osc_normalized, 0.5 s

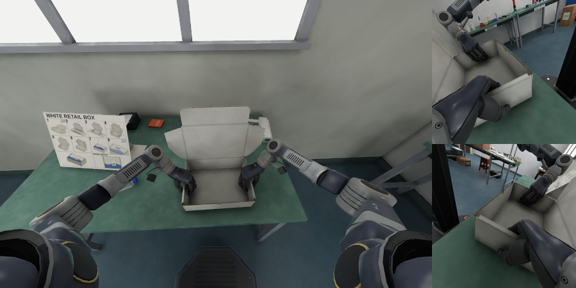R 413 -157 789, -32 -1 -95, -15 99 4, 6, tips 16 38 123, 21 58 124, 5 59 124, -13 56 121, -29 59 109. L 389 143 792, -34 -4 -94, 0 100 -5, 9, tips 15 -38 124, 21 -62 124, 4 -62 124, -12 -61 121, -28 -62 109. Base. Head 0 48. Camera 103 1 1450, 67 0 -74, 0 -100 0

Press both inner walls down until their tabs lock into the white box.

[0.047, 0.052, 0.118, -0.012, -0.158, 0.096, 1.00, 0.000, 0.000, 0.000, 0.000, 0.000, 0.000, 0.000, 0.000, 0.000, 0.000, 0.000, 0.000, 0.000, 0.000, 0.000, 0.023, -0.039, 0.053, 0.026, -0.098, -0.089, 1.00, 0.000, 0.000, 0.000, 0.000, 0.000, 0.000, 0.000, 0.000, 0.000, 0.000, 0.000, 0.000, 0.000, 0.000, 0.000, 0.001, -0.001, -0.001, 0.000, 0.000]
